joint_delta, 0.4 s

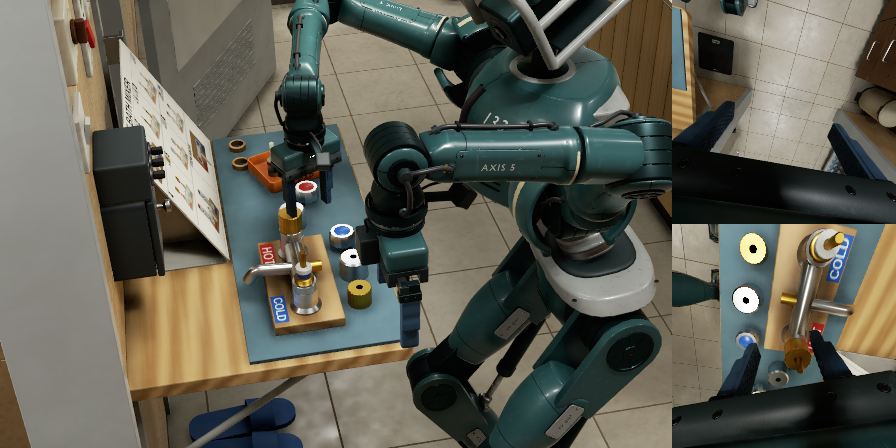R joints 108 33 -102 112 103 -83 144, 395 -93 163, 0 0 -100, 92 39 1, 59. L joints -2 135 7 81 134 -99 -1, 371 467 395, 0 0 -100, 0 100 0, 110. Torso joints 348. Base. Camera 601 1456 1263, -13 -80 -59, -98 19 -4

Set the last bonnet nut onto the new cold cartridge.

R465424490524460539435500 B500500500
